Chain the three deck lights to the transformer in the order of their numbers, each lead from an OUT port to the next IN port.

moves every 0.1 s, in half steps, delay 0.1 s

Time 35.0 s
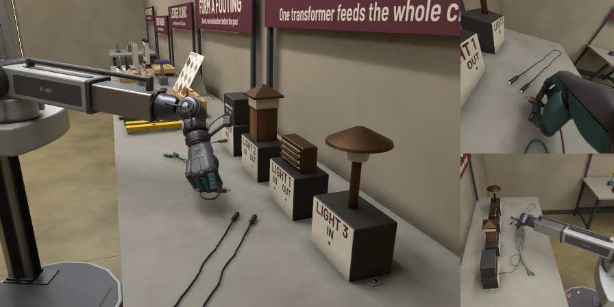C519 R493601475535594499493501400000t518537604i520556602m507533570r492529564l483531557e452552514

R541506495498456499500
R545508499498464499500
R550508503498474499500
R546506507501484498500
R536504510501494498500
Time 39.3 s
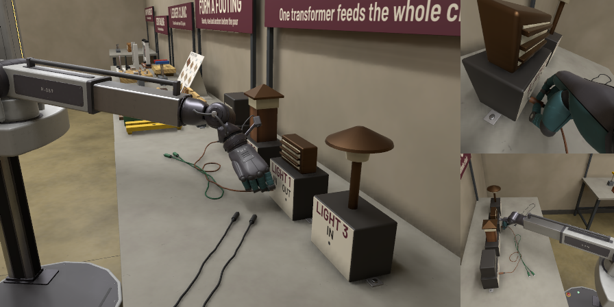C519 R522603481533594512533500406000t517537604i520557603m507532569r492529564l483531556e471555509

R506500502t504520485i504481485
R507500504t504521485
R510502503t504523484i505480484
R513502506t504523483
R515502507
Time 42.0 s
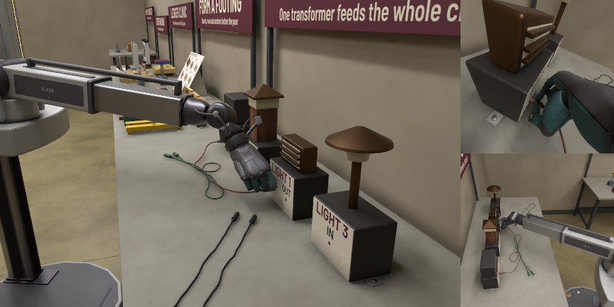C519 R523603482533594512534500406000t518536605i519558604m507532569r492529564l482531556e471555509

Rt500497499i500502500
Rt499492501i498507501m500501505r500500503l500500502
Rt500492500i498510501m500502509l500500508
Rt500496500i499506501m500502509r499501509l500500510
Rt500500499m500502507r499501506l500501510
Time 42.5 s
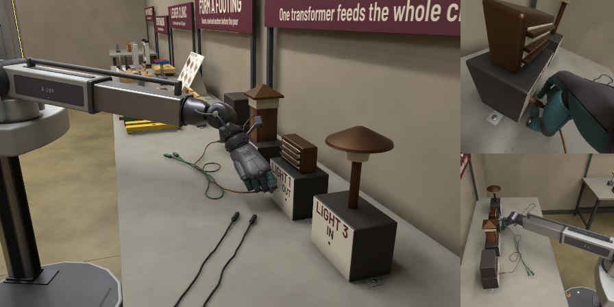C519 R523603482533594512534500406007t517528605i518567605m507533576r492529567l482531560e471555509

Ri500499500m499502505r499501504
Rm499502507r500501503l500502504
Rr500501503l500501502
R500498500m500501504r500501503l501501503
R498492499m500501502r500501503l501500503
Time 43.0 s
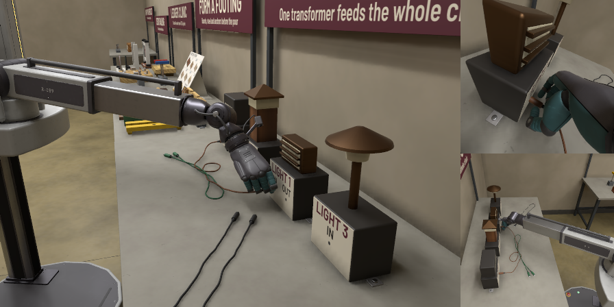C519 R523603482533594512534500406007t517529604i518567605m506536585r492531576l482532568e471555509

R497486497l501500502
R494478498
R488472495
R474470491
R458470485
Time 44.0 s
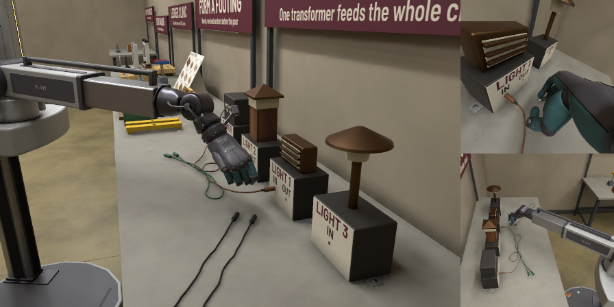C519 R509594474529594519549502413007t517529604i518567605m506536586r492531578l482532570e457546500

R480514465503464503500
R480514465503464503500
R480512465505464504500
R479512466503464505500
R479512466503464503500
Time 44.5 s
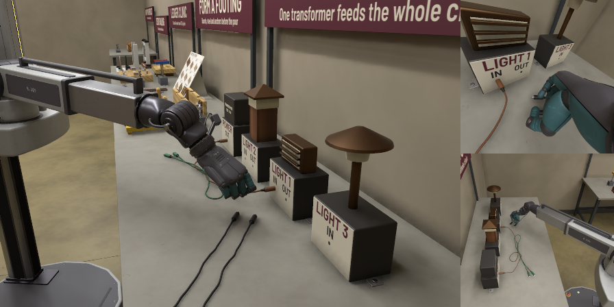C519 R503598465518593531577507436007t517529604i518567605m506536586r492531578l482532570e450549478

R480512468503466503500
R482510472502468504500
R485510477502474504500
R488508480502478501500
R492506485502484501500
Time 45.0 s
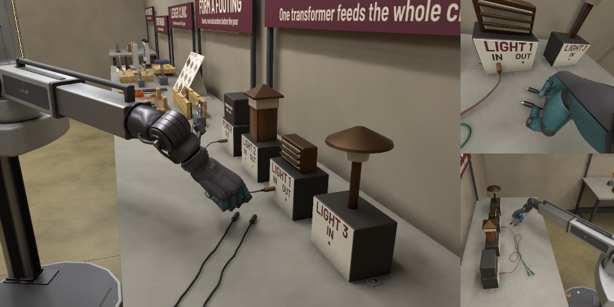C519 R498601458507593537591510459007t517529604i518567605m506536586r492531578l482532570e449551464

R493504489500488503500
R497502495
R500500497
hold
hold
hold
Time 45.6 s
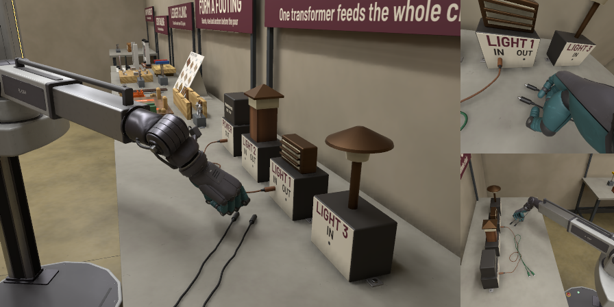C519 R496601456504593537593511464007t517529604i518567605m506536586r492531578l482532570e449551460

R506506505500498500500
R511514509
R517522514500496500500
R520528517500496500500
R517532514500496500500
R512532510
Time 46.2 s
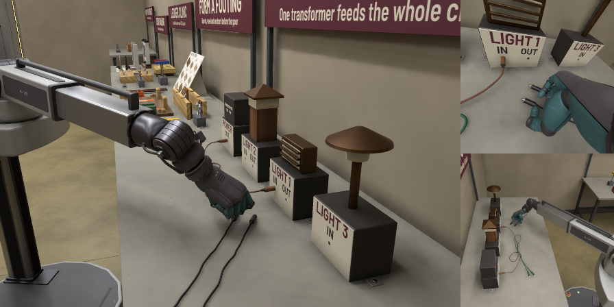C519 R500605459503593537594511467007t517529604i518567605m506536586r492531578l482532570e452554462

R508526506
R505518504
R502514501
R500510500
R500508500
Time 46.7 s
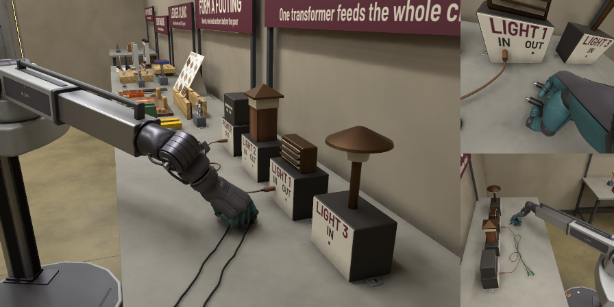C519 R501611461502593537594510468007t517529604i518566604m506536586r492531578l482532570e454560463

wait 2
Rt500501500i499500502
Rt500505500i500497501
hold
Ri500496500
Ri500496500
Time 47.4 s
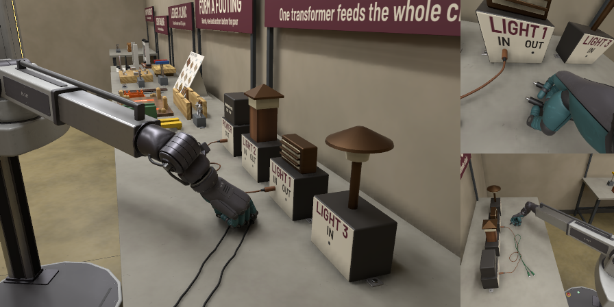C519 R501612460503593537594510468002t517533604i518563604m506536586r492531578l482532570e454560463

Rt500502499i500496500
Ri500496500
Rt500501499i500499500
Rt501507496i501494497m500499497r500499496l501500498
Rt502513492i502489493m500498496l501499496
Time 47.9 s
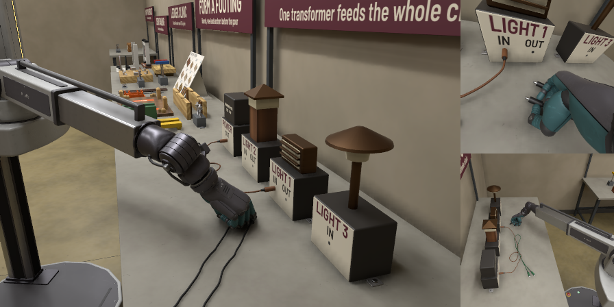C519 R501612460502593537594510468000t517534604i519558603m506536586r492531578l482532570e454560463

Rt502514492i503487492m500498496r500499496l502499496
R502494501t501510495i501490494m500498496r500499496l502499496
R502486501t501509495i499493496m501498496r500499496l502500496
R500478500t501507496i500495498m501499496r500499496l501499496
R500472500m500499496r500499496l501499496
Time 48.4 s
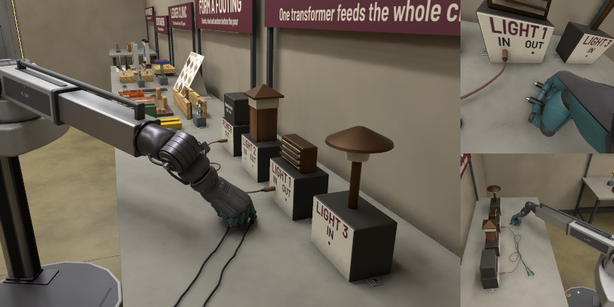C519 R501611461502593537594511468000t517536604i520557602m506533581r492530573l484531564e454559463

R502458501m500499496r500499496l500499496
R503446500498504499500m500499496r500499496
R507452501498514496500m500499496r500499496
R512466502496526492500m500499496r500499496l500501499
R516484503496532489500
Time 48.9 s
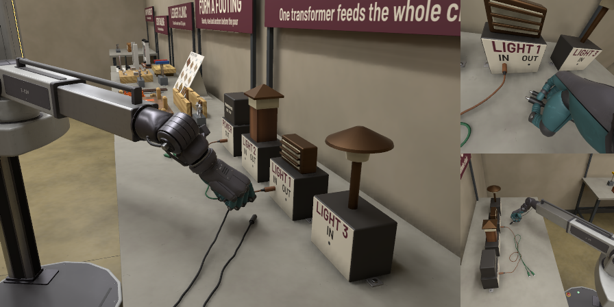C519 R502599461507593536592508461000t518536605i519557603m507532574r492528567l483530559e453549467

R516500503493536489500m500500497r500500497l501501499
R516510503493538489500t501508495i501493497m500501498
R516510503492538491500t502509494i502492496
R517508501491536489500t502511493i502490494m500501499r499501498
R516508503489536491500t502512492i503489493
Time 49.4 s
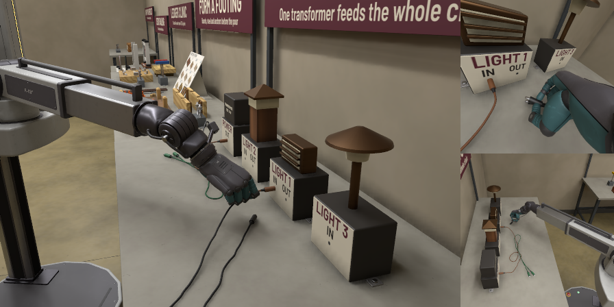C519 R507599460526593525574497433000t518537604i520557603m507532570r493528565l484531557e451553479

R517510504490538494500t502514491i502488492
R517510504490538494500t502516489i503487491
R516510503490536494500
R517508504490534494500t502514491i503489493r500500498
R516508503491532495500t502515490i503487492
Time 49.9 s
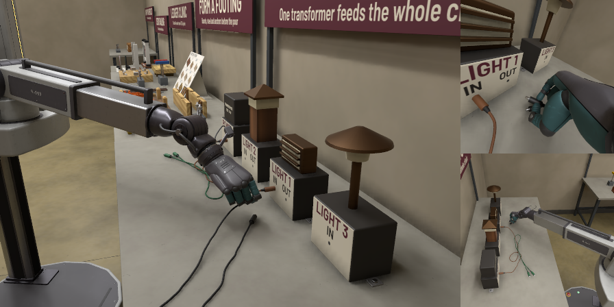C519 R511602461536593508550487414000t518537604i519557603m507533570r492529565l483531557e455557491

R513508503490526497500
R510506501493520499500t502514491i503489493
R507502501496516499500t501509494i501493496l500501500
Rt501507495i501495497
R503500500498504499500
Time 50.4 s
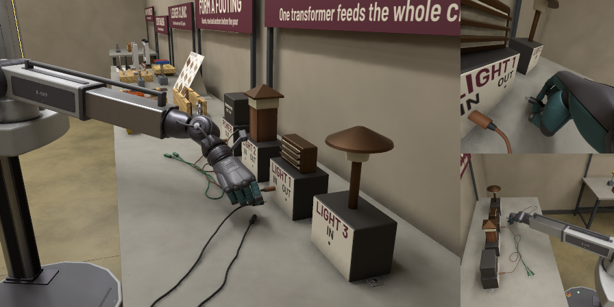C519 R514603460539592493529480407000t518537605i519557603m507533570r492528564l483531556e462560499

Rl500500501
hold
hold
hold
hold
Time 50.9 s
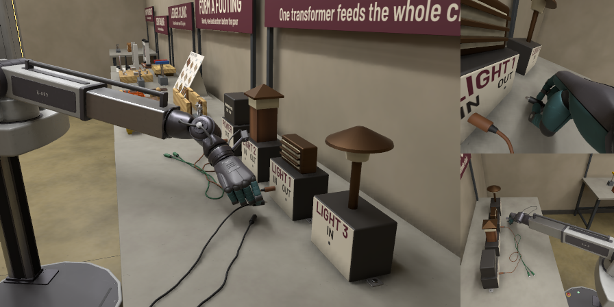C519 R515603460539592491528479406000t518537604i519558603m507533570r492529564l483531556e462561500

R507500504
R515500504
R519500505500498497500
R520500507
R520502507
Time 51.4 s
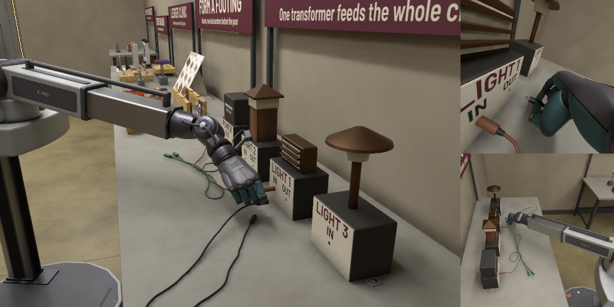C519 R518603461541591492528479406000t518537604i519558603m507533570r492529564l483531556e464561500

R519500505501500498500
R517500504
R516500506
R516500506
R516500506
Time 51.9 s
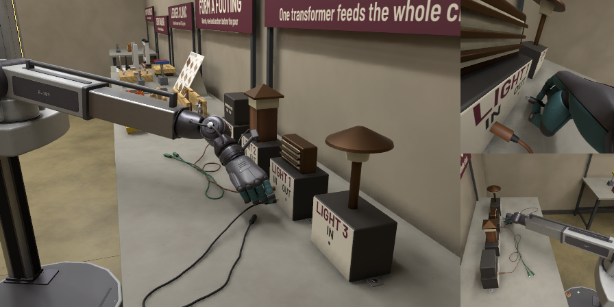C519 R522603463541591492528479406000t518537604i519558603m507533570r492529564l483531556e468561501

R515500504
R513500503
R510500503
R509500502
R509500502
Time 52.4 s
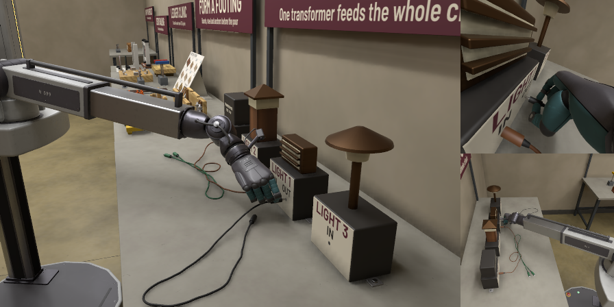C519 R526603464541591492528479406000t518537604i519558603m507533570r492529564l483531556e472561502

R509500502
R507500504i501493496l501500501
R509500505t502509495i502491495
Rt502510494i502490494
R507502504t502512492i502489493
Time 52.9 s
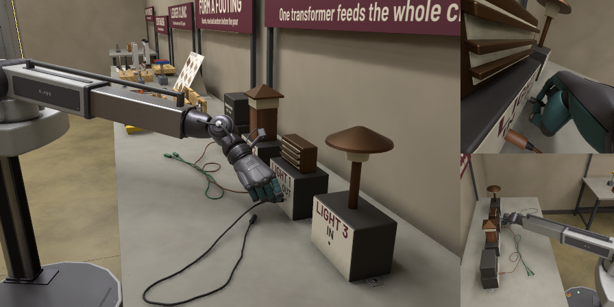C519 R527603464541591492528479406000t517537604i519558603m507533570r492529564l483531557e473561502

Rt502513491i502487492
Rt503515490i503486491
Ri501486491
hold
Ri503487492
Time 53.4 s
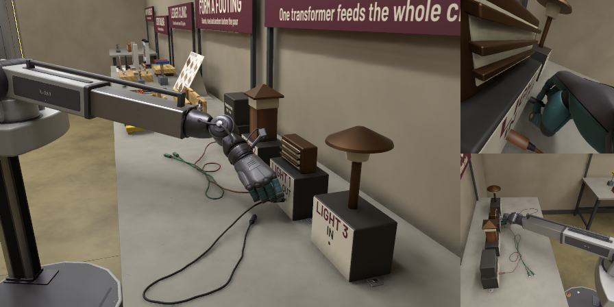C519 R527603464541591492528479406000t517537604i519557602m507533570r492529564l483531557e473561503

hold
Rt503517488i503485490
Rt503521485i504482487
R506500502t503521484i504482486
R509500502t504523483i505481485
R512502505
R513502506
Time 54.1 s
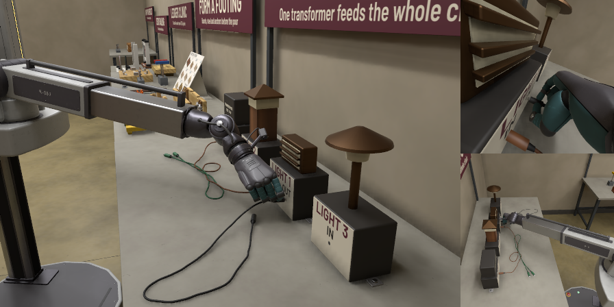C519 R528603464541591492528479406000t517537604i519557602m507533570r492529564l483531557e474561502

R515504507
R516504508
R516504508500498500500
R514502509
hold
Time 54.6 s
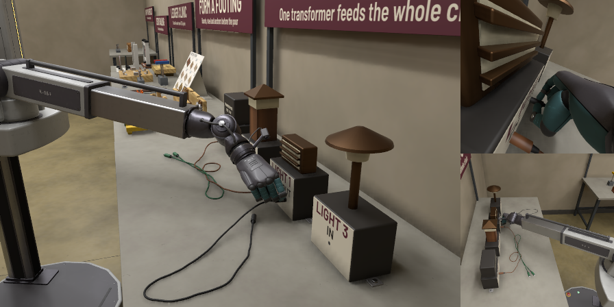C519 R529603464542591492528479406000t516538604i519557602m507533570r492529564l483531557e475561503

hold
R508502506
R503500503
R499500502500500500500
R499500502
R499500502
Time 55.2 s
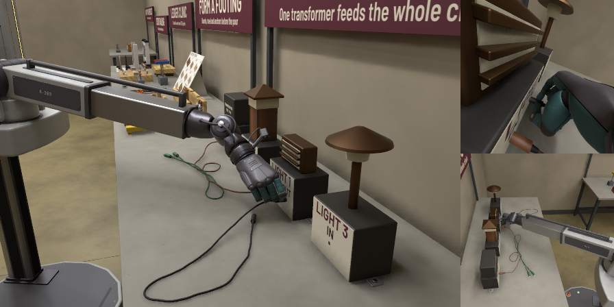C519 R529603464542590493528479406000t517538604i519557602m507533570r492529564l483531557e474561502

R499500502
hold
hold
Rt502513492i502489494
Rt499500500i500501500r500499500l501500500
Rt500499500r500500499l499500500
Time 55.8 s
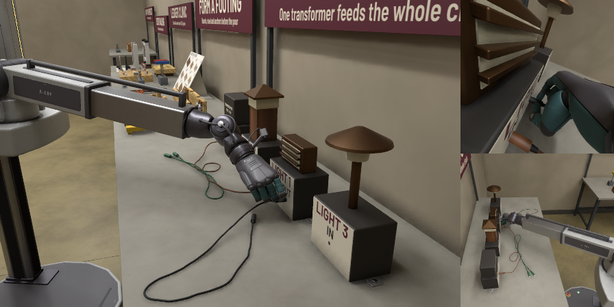C519 R528603464542591493528479406000t517537605i520557603m507533570r492529564l483531557e474561502

Rr500500499l499500500
Rt500499499i499500499r500501500l500500501
Rt500499500i499500500l501500500
Rt500495499i499504501m500500501r500500501l501500501
Rt500491500i499508502m500502505r499501505l500500505
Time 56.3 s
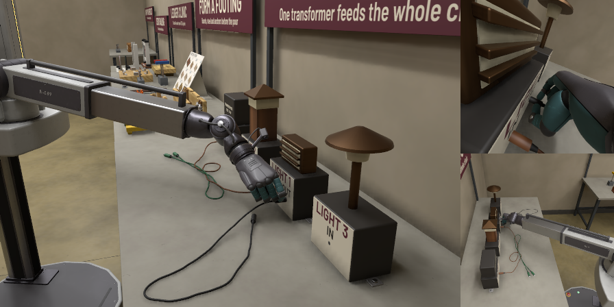C519 R528603465542591493528479406000t517535605i519560603m507533570r492529564l482531557e474561503

Rt500494500i498508502m500501510r499500506l500500509
Rt500497500i499504501m500500510l500499508
Rm499502509r500502508l500501507
Rt500501499i500499500m499503505
Rm499503505l500502504
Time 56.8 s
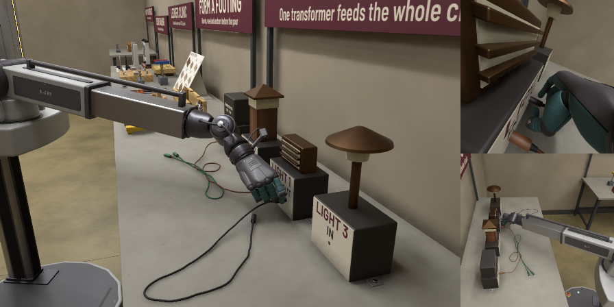C519 R528603465542591493528479406008t517528604i518567605m506535583r492530575l482531567e474561503

Rr499501503
R500496500l500501502
R498488499m500500502
R494478498
R488470495l500500501
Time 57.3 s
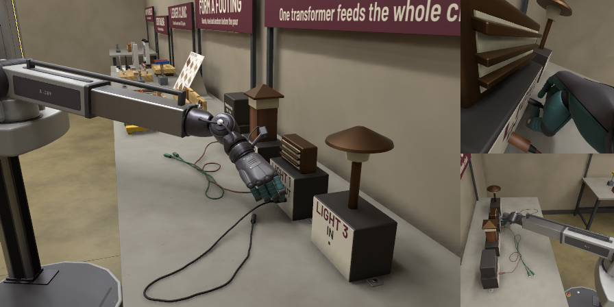C519 R528601464542590493528479406007t517529604i518567605m506536586r491532578l482533569e473559502

R472468493
R455466488
R434470497
R418478517l501500501
R411488535
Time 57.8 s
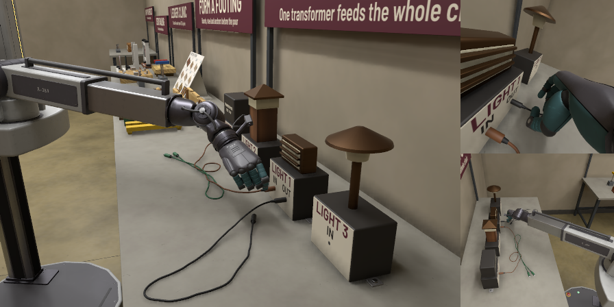C519 R514593465542590492528479406007t517529604i518567605m506536587r491532578l482532570e459552503

R416494542
R429498542
R442500535
R458500525
R473500517
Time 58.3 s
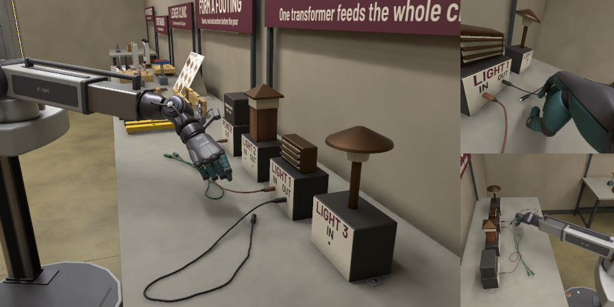C519 R496591474542590492528479406007t517529604i518567605m506536587r491532579l482532570e443551512

R487500510
hold
hold
hold
B500498500
B501492500
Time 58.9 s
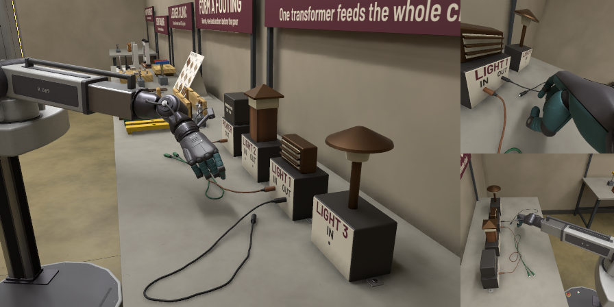C519 R494591475542590492528479406007t517529604i518567605m506536587r491532579l482532570e440551514

B502482500
B503473500
B504464500
R500502497 B505456500
B505449500
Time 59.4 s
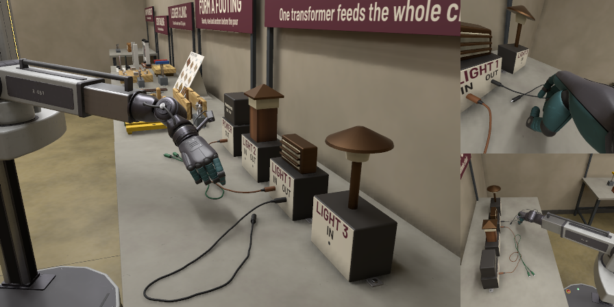C519 R494591462542590492528479406007t517529604i518567605m506536587r491532579l482532570e440551498

B506443500
B507438500
B507434500
B507431500
B508429500
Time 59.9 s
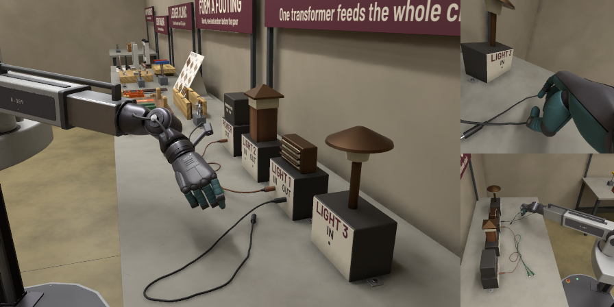C519 R494591430542591492528479406007t517529604i518567605m506536587r491532579l482532570e440551464

B508431500
B507431501
B507434501
B507438500
B506443500
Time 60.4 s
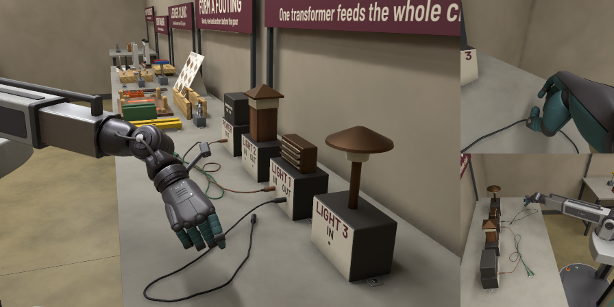C519 R494592396542591493528479406007t517529604i518567605m506536587r491532579l482532570e440551435

B505449500
B505457500
B504465500
B503474500
B502484500
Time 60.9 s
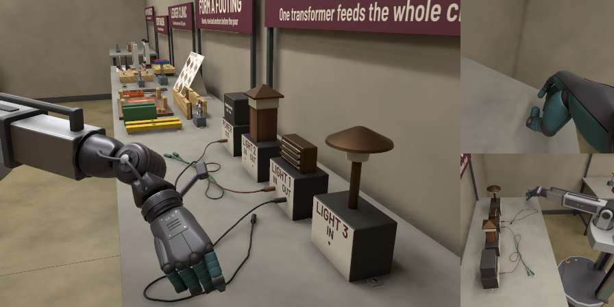C519 R495592370542591493528479406007t517529604i518567605m506536587r491532579l482532570e441551409

B501493500
hold
hold
R502502510502496501500
R505504522502492501500
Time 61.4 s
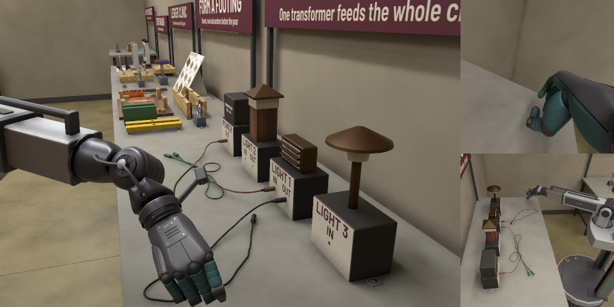C519 R495591366542591493528479406007t517529604i518567605m506536587r491532579l482532570e441551405

R508504540504488501500
R509506555506484502500
R511508571507478504500
R513508584509474505500
R516508597509470505500
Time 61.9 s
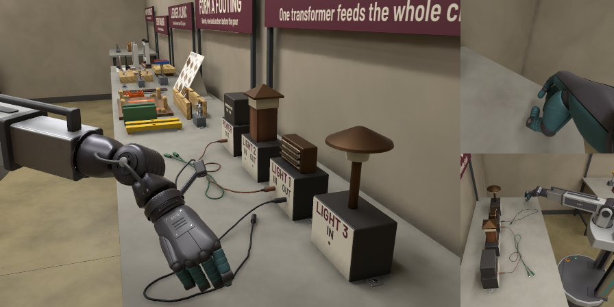C519 R497593379540591501540483410007t517529604i518567605m506536587r491532579l482532570e440551411

R516508602509468508500
R518506606509468508500
R518504606509468508500
R518504606509466508500
R518504606509466508500
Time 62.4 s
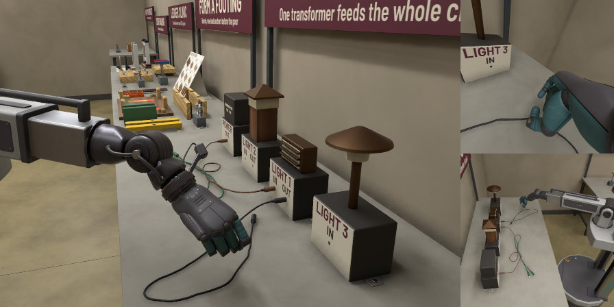C519 R501595410531593520567494426007t517529604i518567605m506536587r491532579l482532570e442549425

R518508606509466511500
R518510606508466509500
R518514601508468509500
R516516594507470511500
R513516581505474509500
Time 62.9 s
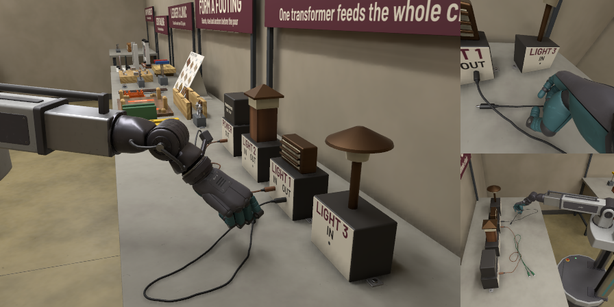C519 R505598438515593533586505449007t517529604i518567605m506536587r491532579l482532570e449549438

R512516570505478507500
R509512552503484505500
R506508534502490504500
R503504518502494501500
R502502507
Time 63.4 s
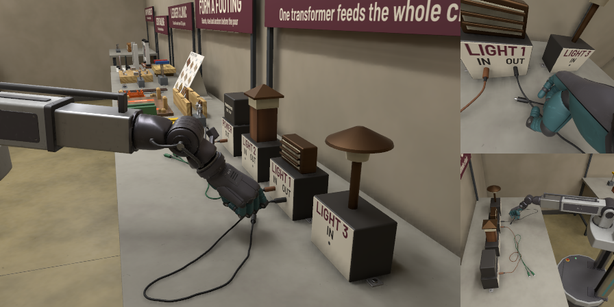C519 R507601453504593536592510463007t517529604i518567605m506536587r491532579l482532570e453550444

hold
hold
R501500498
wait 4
R501500496
hold
hold
hold
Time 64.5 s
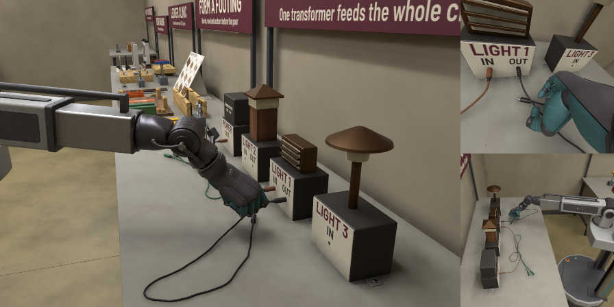C519 R507601453504593537593510464007t517529604i518567605m506536587r491532579l482532570e453550444

R506506502
R513514506500502500500
R521522509500504500500
R524526512502506501500
R521530512502506501500
R518532510500504500500
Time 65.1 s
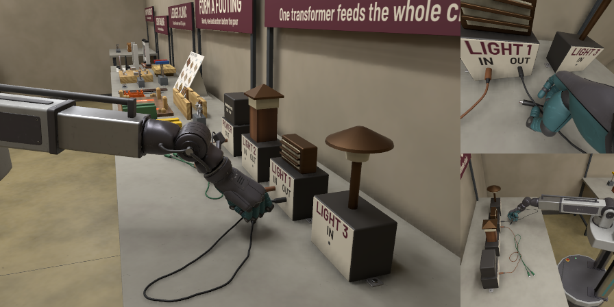C519 R511606456505593537591511461007t517529604i518567605m506536587r491532579l482532570e458555447

R510526506
R504520501
R501514498
R500510497
R498508499
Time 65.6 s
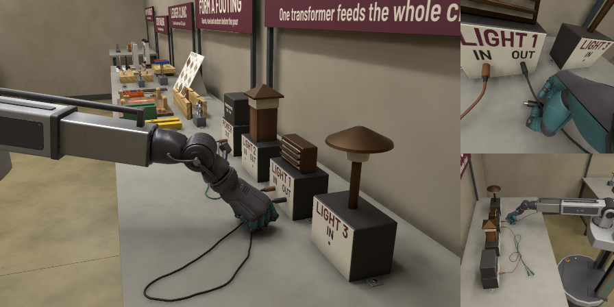C519 R513611457506593537591510460007t517529604i518566604m506536587r491532579l482532570e459559448

hold
hold
Rt501501500i500500501
Rt500505501i500496501
hold
